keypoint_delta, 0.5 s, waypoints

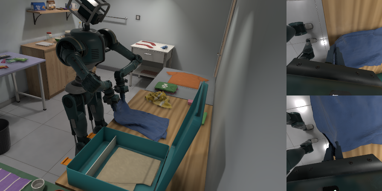R -137 785 1312, 28 95 11, 91 -23 -35, 7. L -91 781 1459, 20 98 -9, 76 -21 -62, 6. Base. Camera 1646, 4 45 89, 100 -9 0

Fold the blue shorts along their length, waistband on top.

R479544511502501500510498497 L479544512502499501509498495
